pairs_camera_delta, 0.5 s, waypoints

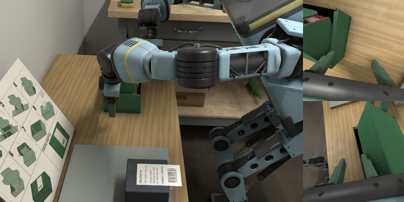R -20 -115 1318, -5 100 -7, -100 -5 -2, 39. L -131 6 1196, -6 66 75, -2 75 -66, 91. Base. Camera 1450, 5 -84 -54

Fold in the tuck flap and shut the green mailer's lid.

R: position x=+2 y=+14 z=-1 rotation rx=-12.7 ry=-0.3 rz=-0.5 grip=+1 | L: position x=+0 y=+13 z=+6 rotation rx=-3.0 ry=-0.4 rz=+0.1 grip=-1 | base forward=+0 left=+0 turn_left=+0.0
